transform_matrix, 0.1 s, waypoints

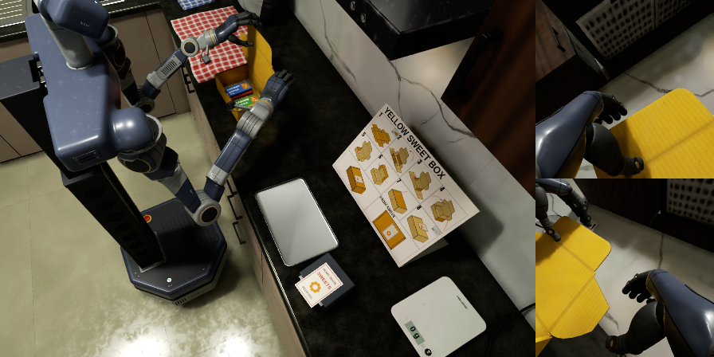R 579 -37 207, 64 42 -64, 52 38 77, 70, tips 15 4 124, 21 89 125, 4 90 126, -13 90 122, -27 88 109. L 591 191 275, 90 -24 -37, -36 10 -93, 70, tips 15 -4 124, 21 -90 125, 4 -89 125, -13 -90 122, -28 -91 108. Base. Camera 114 -841 1067, 25 48 -84, 89 -46 0
right matrix: -0.565 0.519 0.641 0.579 0.825 0.377 0.421 -0.037 -0.023 0.767 -0.641 0.207; gripper: 0.070; thumb: 0.015 0.004 0.124; index: 0.021 0.089 0.125; middle: 0.004 0.090 0.126; ring: -0.013 0.090 0.122; little: -0.027 0.088 0.109
left matrix: -0.259 -0.361 0.896 0.591 -0.966 0.098 -0.240 0.191 -0.001 -0.927 -0.374 0.275; gripper: 0.070; thumb: 0.015 -0.004 0.124; index: 0.021 -0.090 0.125; middle: 0.004 -0.089 0.125; ring: -0.013 -0.090 0.122; little: -0.028 -0.091 0.108
base: 0.000 0.000 0.000

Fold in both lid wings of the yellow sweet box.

right matrix: -0.505 0.498 0.705 0.625 0.863 0.296 0.410 -0.027 -0.004 0.815 -0.579 0.213; thumb: 0.014 0.003 0.124; index: 0.021 0.090 0.125; little: -0.028 0.092 0.108
left matrix: -0.259 -0.363 0.895 0.592 -0.966 0.099 -0.239 0.191 -0.002 -0.927 -0.376 0.274; thumb: 0.015 -0.005 0.124; middle: 0.004 -0.090 0.125; ring: -0.013 -0.089 0.122
